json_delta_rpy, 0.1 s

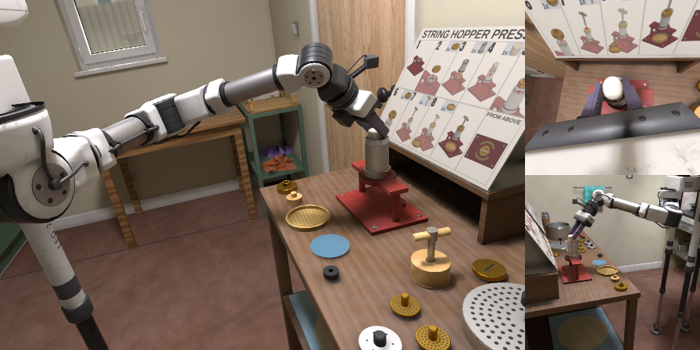R 849 278 207, 61 28 -74, 41 -91 -1, 34. Base. Camera 593 -474 467, -2 92 -40, 99 -5 -15

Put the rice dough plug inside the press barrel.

{"arm": {"position": {"x": 0.0, "y": 0.0, "z": -0.3}, "grip": 0.46}}
